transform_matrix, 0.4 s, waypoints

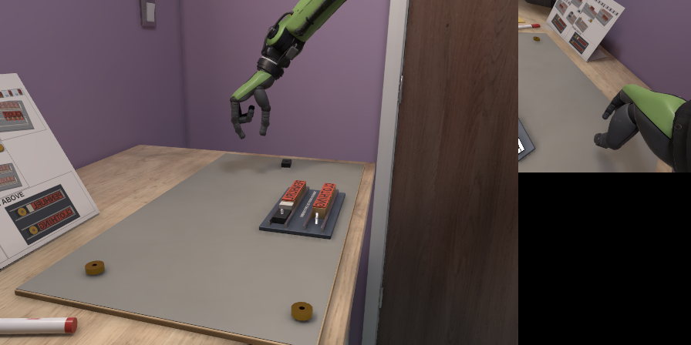R 74 -739 123, 1 17 -99, 68 -72 -12, 19, tips 15 23 124, 15 71 126, 6 44 74, -10 40 66. Base. Camera 838 -124 320, -76 -59 -29, -61 79 0
matrix: 0.730 0.684 0.013 0.074 0.672 -0.720 0.172 -0.739 0.127 -0.117 -0.985 0.123; gripper: 0.019; thumb: 0.015 0.023 0.124; index: 0.015 0.071 0.126; middle: 0.006 0.044 0.074; ring: -0.010 0.040 0.066
base: 0.000 0.000 0.000

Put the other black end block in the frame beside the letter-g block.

matrix: 0.723 0.690 0.015 0.075 0.678 -0.715 0.171 -0.738 0.129 -0.114 -0.985 0.123; gripper: 0.018; index: 0.016 0.071 0.126; middle: 0.006 0.043 0.074; ring: -0.010 0.040 0.065
base: 0.000 0.000 -0.179
